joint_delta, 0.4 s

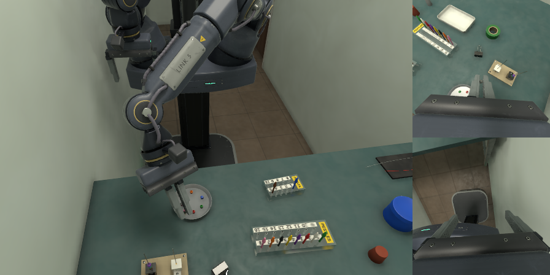R joints 89 -57 79 139 44 58 -39, 260 -165 187, 0 0 -100, 0 -100 0, 110. L joints -26 76 7 55 -68 60 -84, 663 -34 107, 49 30 -82, 52 -85 0, 7. Torso joints 554. Camera 936 -3 599, -70 5 -71, 7 100 0

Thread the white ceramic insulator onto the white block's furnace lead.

L540522553383510453252497
